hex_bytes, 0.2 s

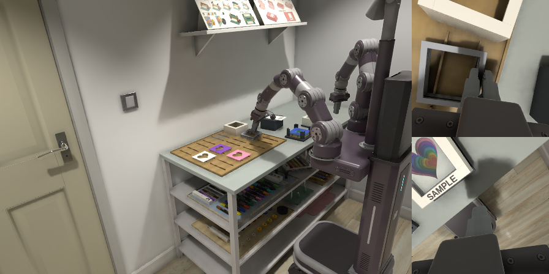R 774 531 1601, -3 99 10, 98 1 21, 0. L 260 594 1585, -21 93 31, 68 -9 73, 9. Base. Camera 1445, -3 37 93, 100 8 0

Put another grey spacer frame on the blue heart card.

800800800800800800FFF831809784800800800EA6800800800
